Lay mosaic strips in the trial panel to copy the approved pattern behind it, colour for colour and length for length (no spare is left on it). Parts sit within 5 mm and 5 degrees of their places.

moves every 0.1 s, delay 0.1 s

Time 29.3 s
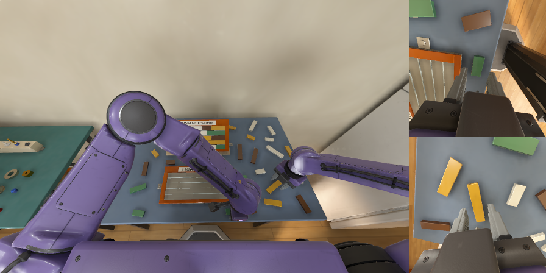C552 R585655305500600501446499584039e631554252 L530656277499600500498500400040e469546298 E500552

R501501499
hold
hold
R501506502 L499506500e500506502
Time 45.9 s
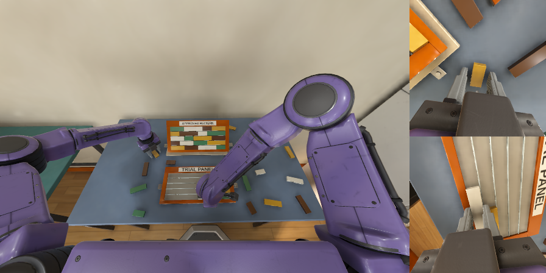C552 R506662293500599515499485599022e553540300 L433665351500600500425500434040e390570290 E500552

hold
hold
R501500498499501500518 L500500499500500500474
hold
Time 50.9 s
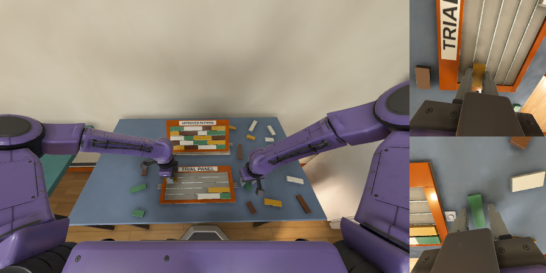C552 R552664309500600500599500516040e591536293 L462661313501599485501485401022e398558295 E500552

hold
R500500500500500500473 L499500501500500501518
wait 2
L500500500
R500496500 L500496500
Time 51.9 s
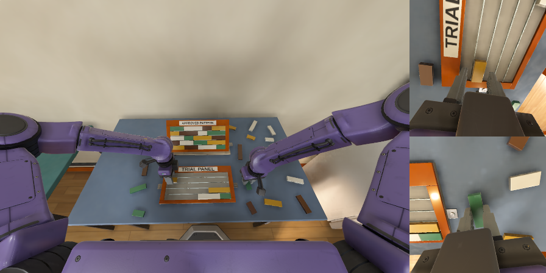C552 R552661309500600500599500517022e592535291 L461658313500599485500485401040e398557294 E500552

R476479495498482500500e499495497 L485486506502518497500e482501486
R471483495498478500500 L481490508502522497500e481505485
R467487495498477500500 L479492509502525497500e480507484
R466491494497476501500 L478495509502526497500
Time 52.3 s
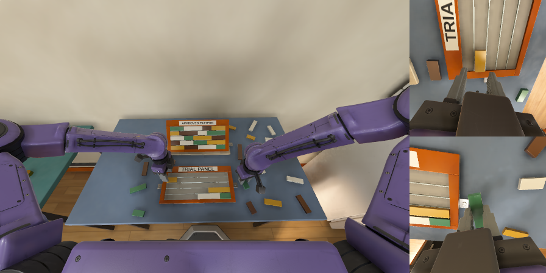C552 R545655308500600498594500535022e593533289 L457654315500599487481488403040e393556290 E500552

R466494494497476501500 L477496509503526497500
R466496493497476502500 L478498509503525497500
R466497494497476502500 L478499509503525498500
R466499494497476502500 L478500509503525498500
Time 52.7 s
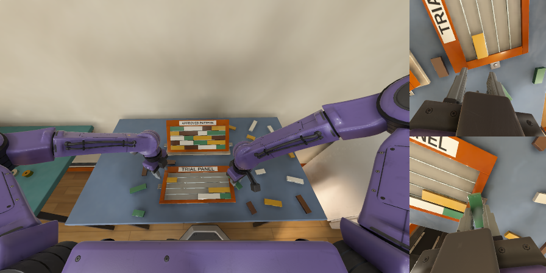C552 R535653306500600495582502557022e588534293 L450653318501599490455491411040e387559285 E500552

R466500494497476502500e484513514 L478500509503526498500
R466501493498476502500e483514514 L477501509502526498500
R466501493498476502500e483515514 L478501509502526498500
R466502494498476502500 L478502509502526499500
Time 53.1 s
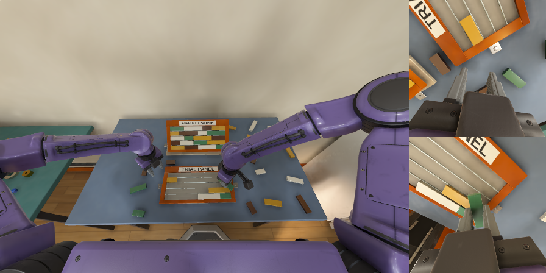C552 R524653304500600492565506576022e583538297 L443653320500600493432495427040e383561280 E500552

R466502494497476502500 L478502509503525499500
R466503494497476503500 L478502509503525499500
R466503493497476503500 L477502509503525499500e489510485
R466503494498476503500 L477502509503526499500e489511484
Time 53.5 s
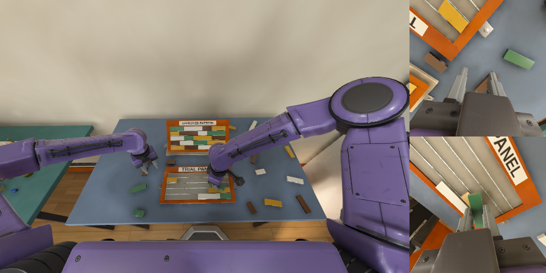C552 R514653303501599489543509590022e577542301 L436654323500600495415498448040e380563276 E500552

R466503493498476503500 L478503509503526499500
R467503494498476503500 L478504509503525499500
R469503494498477504500 L480503508502524500500
R472504495498480503500 L482504507502521500500
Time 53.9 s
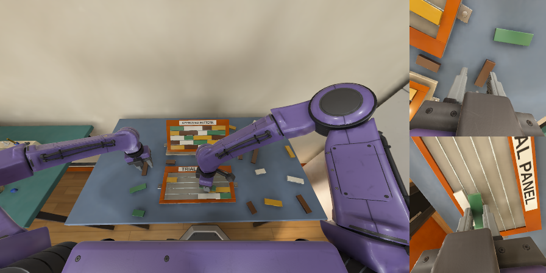C552 R504654301501599487518512598022e570547304 L430654326500600498404500473040e377565272 E500552

R478505496498484503500 L486504506502517500500
R485504497499489502500 L490503504501512500500
R491503498 L494502503501507500500
hold
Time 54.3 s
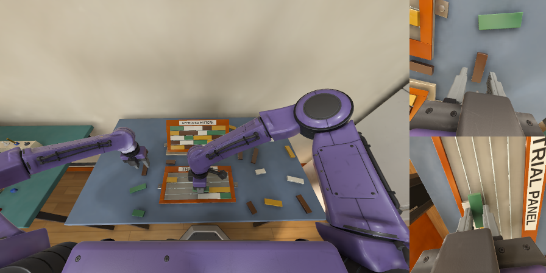C552 R497655299500599485501515599022e565551306 L425655328500600500400500490040e375567270 E500552

hold
hold
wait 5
R500505500e502508503 L500506500
R500511500500499500500e498509503 L500512500
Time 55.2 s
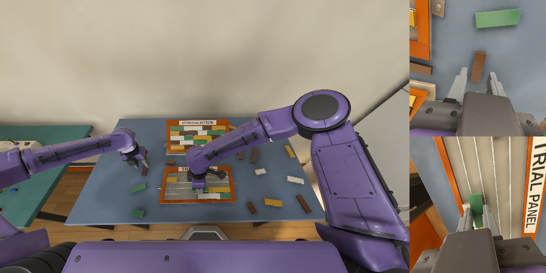C552 R496655299500599485499515599022e564552306 L425655328500600500400500492040e375567269 E500552

R500515500e498512504 L500517500
R501515500 L500519500
R501511501 L500516500
R501507502 L500513499
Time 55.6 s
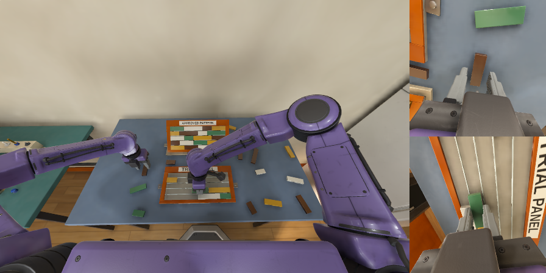C552 R496660299500599485499515599022e564556307 L425661328500600500400500492040e376568271 E500552

R502504502 L500509499
R503502502
L500503500
R502500501
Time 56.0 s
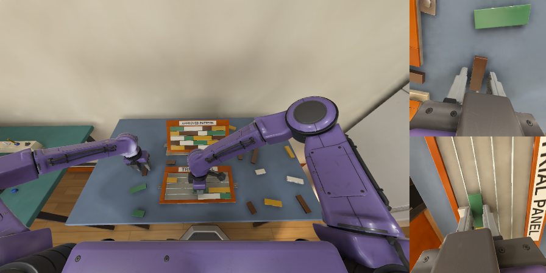C552 R497662300500599485499515599022e564557308 L424664328500600500400500492040e376569272 E500552

hold
hold
R501500501500500500518 L500500500500500500474
hold
hold
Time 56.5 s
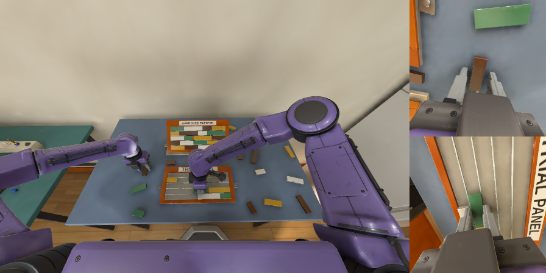C552 R497662300500599485499515599036e564557308 L424664328500600500400500492032e377569273 E500552

hold
R500499499 L500499500
R500493499 L500493500e497502495
R501486501 L502485500500499500490
R508480506500496500500 L509478498499496500500
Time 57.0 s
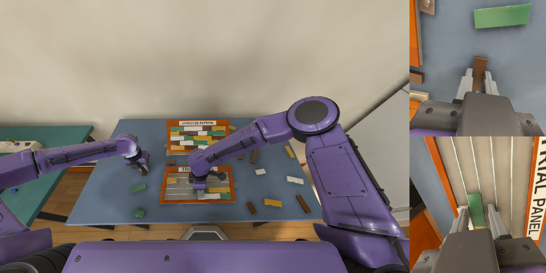C552 R497661300500599485499515599040e564557307 L424664328500600500400500492022e376569272 E500552

R518478511501492501500 L519474496499491500500
R532480520502486502500 L534475492498485500500
R544485526502481503500e548496492 L546478490498480501500
R551489532503478503500e554502490 L554483488497476501500
